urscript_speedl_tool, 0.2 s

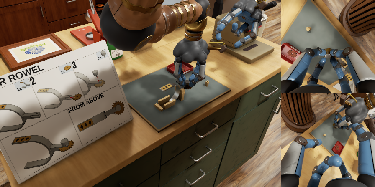R 367 498 988, -54 70 -47, -66 0 75, 65, tips 0 -42 179, 109 0 179, 0 42 179, 26 0 113. L 184 590 831, 0 100 -1, 61 -1 -80, 25, tips 0 23 179, 22 0 179, 0 -22 178, -23 0 179. Camera 1572, 0 62 78, 100 0 0

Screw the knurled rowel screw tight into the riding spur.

speedl(in_tool([0.000, 0.000, 0.000, 0.00, 0.00, 0.00]), a=5) # right
rq_move(171) # right
set_thumb([0.000, 0.000, 0.000]) # right
set_index([0.000, 0.000, 0.000]) # right
set_middle([0.000, 0.000, 0.000]) # right
set_ring([0.000, 0.000, 0.000]) # right
speedl(in_tool([0.003, 0.000, 0.001, 0.01, 0.05, -1.91]), a=5) # left
rq_move(222) # left
set_thumb([0.000, 0.000, 0.000]) # left
set_index([0.000, 0.000, 0.000]) # left
set_middle([0.000, 0.000, 0.000]) # left
set_ring([0.000, 0.000, 0.000]) # left
